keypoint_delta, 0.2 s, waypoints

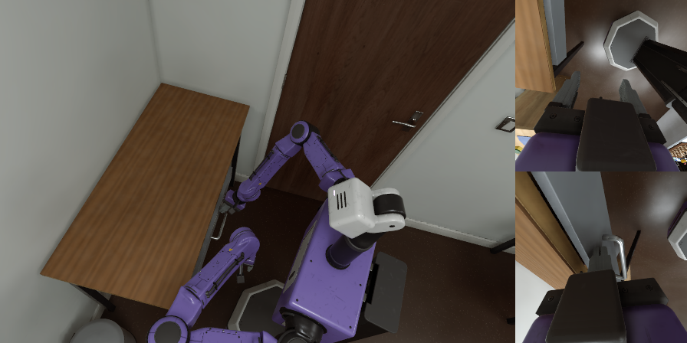R 14 1290 662, -52 86 -3, 83 49 -26, 1. L 83 1103 349, -1 100 0, 98 0 -21, 74. Base. Camera 1365, 11 82 56, 99 -14 0

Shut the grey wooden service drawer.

R490500502496498502503503500 L498500500503499499504502501 B500500500
